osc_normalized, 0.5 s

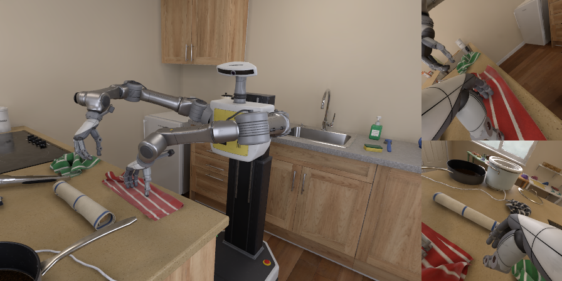R 674 -313 1032, -17 21 -96, 99 0 -17, 24, tips 15 30 134, 25 70 136, 7 71 136, -11 71 131. L 607 -99 927, 0 -1 -100, 8 100 -1, 81, tips 11 -2 134, 25 -99 135, 7 -100 135, -12 -100 132. Base. Camera 1162 657 1400, -77 -58 -28, -61 79 4

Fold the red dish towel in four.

[0.000, 0.000, 0.000, 0.000, 0.000, 0.000, 0.53, 0.000, 0.000, 0.000, 0.000, 0.000, 0.000, 0.000, 0.000, 0.000, 0.000, 0.000, 0.000, -0.002, 0.002, 0.000, 0.000, 0.000, 0.000, -0.12, 0.017, -0.074, 0.000, 0.000, 0.088, 0.000, 0.000, 0.080, 0.000, 0.000, 0.069, 0.000, 0.000, 0.000, 0.000]
